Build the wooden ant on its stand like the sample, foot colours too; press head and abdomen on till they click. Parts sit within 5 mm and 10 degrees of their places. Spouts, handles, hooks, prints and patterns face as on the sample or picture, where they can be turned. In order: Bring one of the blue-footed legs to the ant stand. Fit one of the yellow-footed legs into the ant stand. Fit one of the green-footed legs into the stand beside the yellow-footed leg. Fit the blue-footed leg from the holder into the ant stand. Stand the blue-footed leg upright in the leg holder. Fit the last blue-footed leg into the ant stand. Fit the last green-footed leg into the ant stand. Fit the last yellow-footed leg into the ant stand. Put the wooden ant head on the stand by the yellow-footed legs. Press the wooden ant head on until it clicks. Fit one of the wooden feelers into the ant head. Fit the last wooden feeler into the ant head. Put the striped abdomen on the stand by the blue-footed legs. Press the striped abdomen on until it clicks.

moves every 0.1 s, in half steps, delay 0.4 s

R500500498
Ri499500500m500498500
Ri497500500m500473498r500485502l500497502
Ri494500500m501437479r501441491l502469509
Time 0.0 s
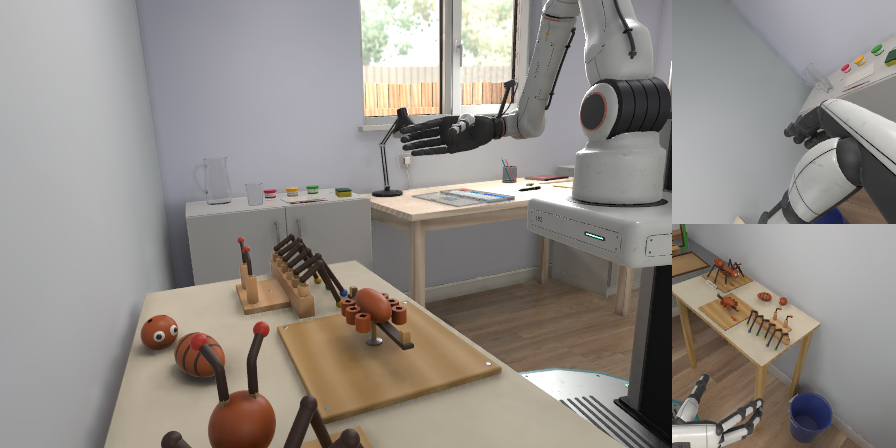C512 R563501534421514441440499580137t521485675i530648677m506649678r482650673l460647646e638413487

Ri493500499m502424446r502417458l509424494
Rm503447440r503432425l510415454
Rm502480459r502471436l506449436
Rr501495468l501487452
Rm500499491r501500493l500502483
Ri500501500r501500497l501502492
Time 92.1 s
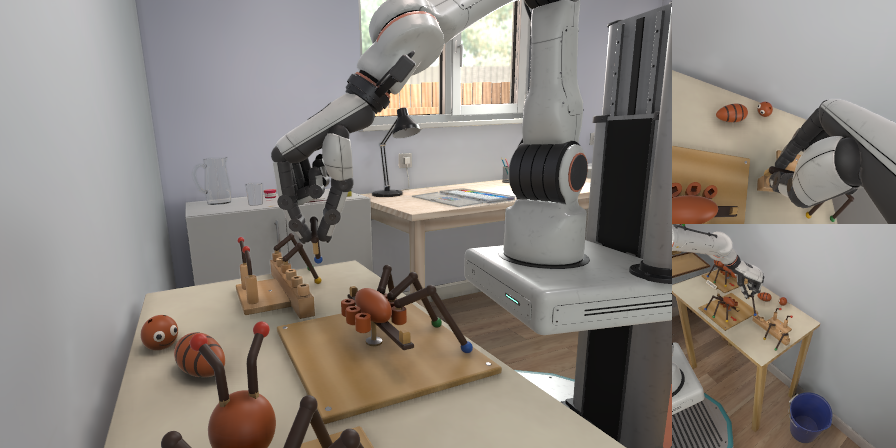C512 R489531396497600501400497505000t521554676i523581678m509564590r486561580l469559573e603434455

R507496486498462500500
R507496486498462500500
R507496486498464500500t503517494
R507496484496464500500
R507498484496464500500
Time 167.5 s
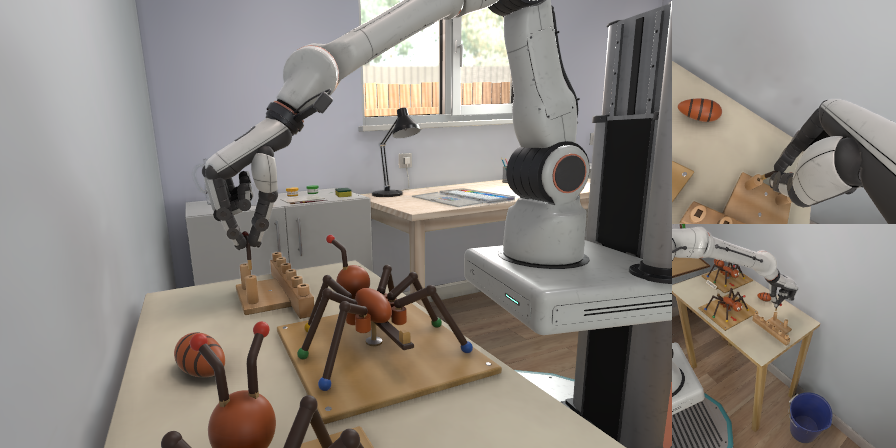C512 R459536415498600501403499475000t521554677i523577679m509563591r486559582l469559574e585437451

R579450459502524498500
R591472456502522498500
R595490454502522496500
R595508454504524496500
R591522456504524496500
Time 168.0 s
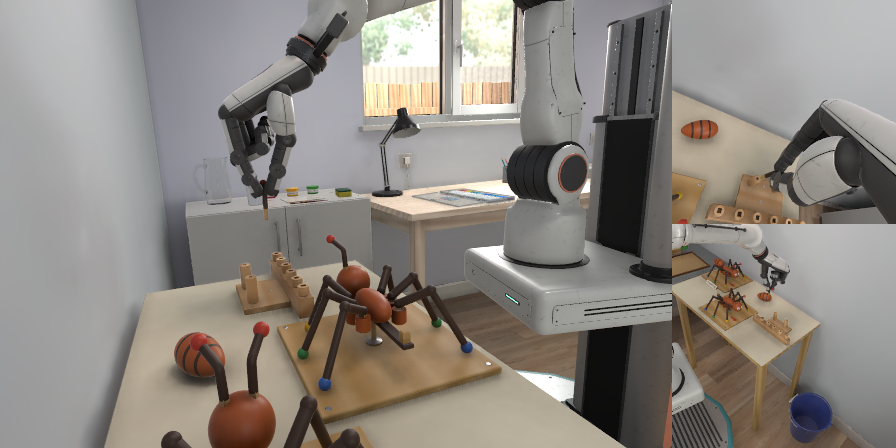C512 R471514409499600501400499495000t521554677i523577679m509564590r486561580l469559572e598435453

R581542463502522494500
R568560471500520494500
R543564481500514494500
R523556491502508496500
R508542499
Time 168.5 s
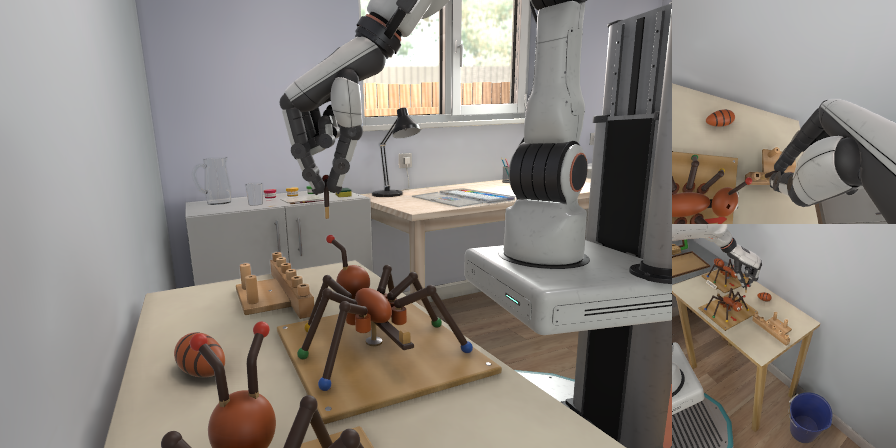C512 R495515397499600503401499517000t521554677i523577678m509564589r485561580l468559572e608434459

R504528502
R500512502
hold
hold
hold
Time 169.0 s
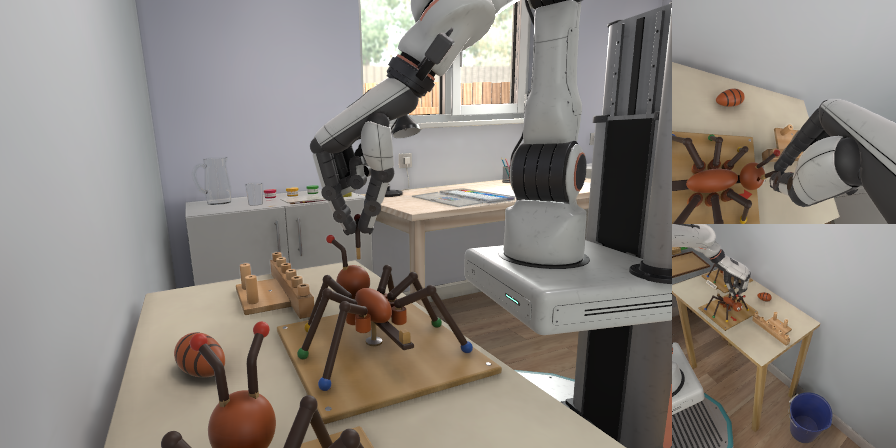C512 R504529393502600504404501526000t521554677i523577678m509564589r485561580l468559572e606434457

R502500502498504500500
R502500502498508502500
R502500502500508502500
R502500502500508500500
R500502502
R500504502
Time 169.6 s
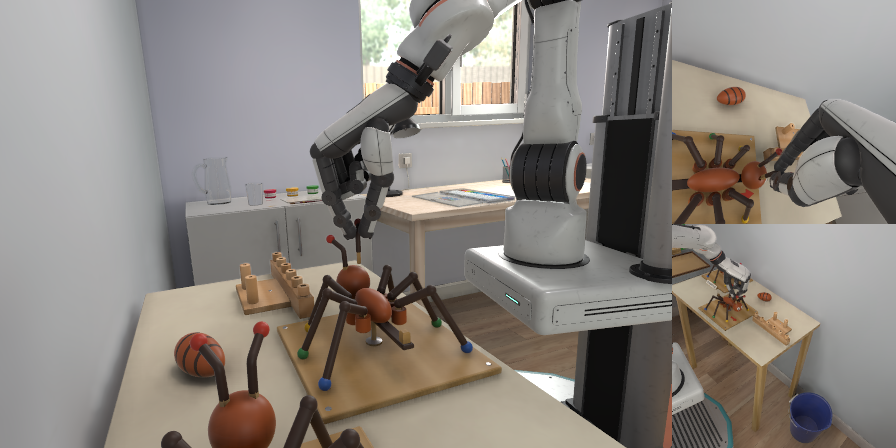C512 R504530393502600503404501527000t521554677i523577678m509564589r485561580l468559572e605434456

R500506502
R500506502
R500504502
R502504502t503519493
hold
